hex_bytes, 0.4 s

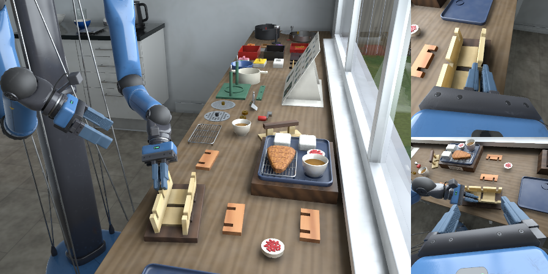R -260 405 864, 75 64 15, 20 0 -98, 94. L -147 604 925, 6 62 -78, -98 19 8, 11. Base. Camera 682, -1 44 90, 100 3 0

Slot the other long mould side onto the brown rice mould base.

8008008008008008000007EB79D8156EB8056AFEF0800800800
